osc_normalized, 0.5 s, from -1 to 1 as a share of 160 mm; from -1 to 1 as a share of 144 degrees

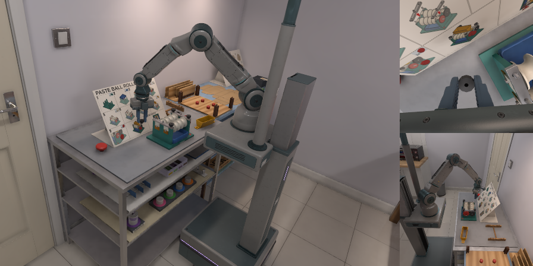R 510 300 139, 0 0 -100, -43 -90 0, 24. Base. Camera -427 1211 804, 47 -74 -48, -80 -58 12

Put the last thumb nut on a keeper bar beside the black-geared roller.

[-0.025, -0.069, 0.212, 0.001, 0.001, 0.319, 0.98, 0.000, 0.000, 0.000]
